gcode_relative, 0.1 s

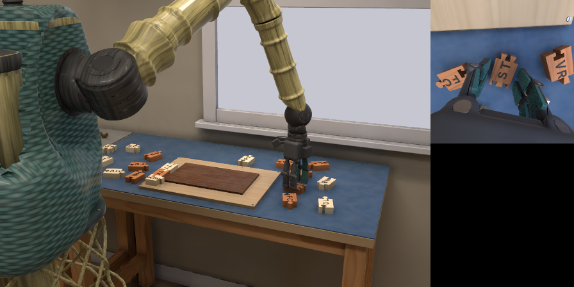R 631 -558 40, 0 0 -100, 91 -42 0, 55. Base. Camera -841 -752 678, 90 29 -33, 30 -95 -1

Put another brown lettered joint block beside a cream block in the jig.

G91 G1 X-0.4 Y0.3 Z-4.1
